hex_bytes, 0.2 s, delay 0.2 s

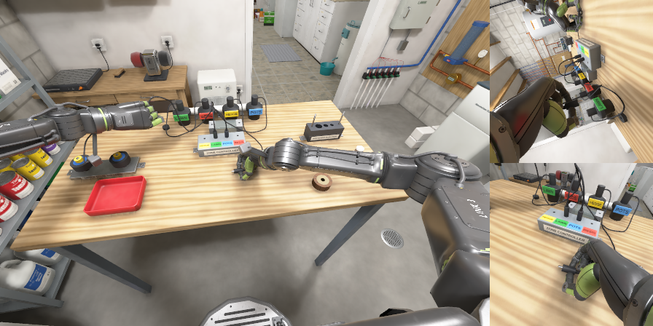R -19 507 419, -47 88 -8, -17 0 98, 5, tips 18 29 106, 19 54 107, 6 44 74, -10 41 66, -21 39 59. L -294 365 532, 8 41 91, -100 3 8, 2, tips 18 -35 105, 18 -58 107, 6 -45 62, -10 -43 55, -22 -42 51. Base. Camera 503, 0 74 67, 100 0 0

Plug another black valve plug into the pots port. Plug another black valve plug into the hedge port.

800800800800800800FFF8038147F28047EB7F48018027E08008007DE8068057F3800800800800800800FFF800800800800800800800800800800800800800800800800800800
